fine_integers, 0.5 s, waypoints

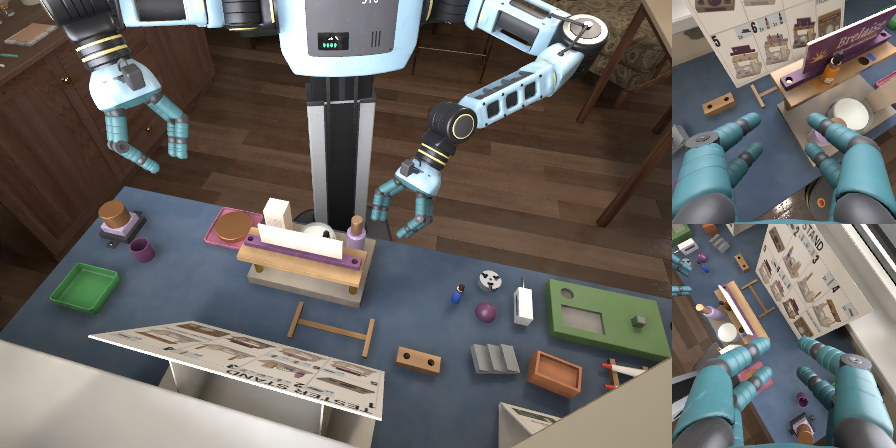R 509 -334 403, 36 26 -90, 62 -79 2, 28, tips 19 -22 131, 19 22 131, -19 22 131, -19 -22 131. L 497 42 185, 44 -51 -74, -77 -64 -2, 48, tips 19 32 131, 19 -32 131, -19 -32 131, -19 32 131. Base. Camera 982 -117 792, -63 6 -77, 10 100 0
50853,-33374,40330,-27774,-9666,-6576,2821,1863,-2196,13084,1857,2246,13112,-1857,2215,13100,-1857,-2190,13131,49691,4212,18465,24268,-11477,9518,4780,1894,3199,13101,1857,-3201,13088,-1857,-3189,13093,-1857,3202,13114,0,0,0

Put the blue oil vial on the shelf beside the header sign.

50862,-33345,40345,-27788,-9670,-6591,2799,1863,-2176,13079,1857,2235,13117,-1857,2205,13105,-1857,-2219,13139,52800,23356,8649,24648,-10759,9538,4790,1894,3204,13098,1857,-3218,13083,-1857,-3164,13085,-1857,3253,13104,11,2,5
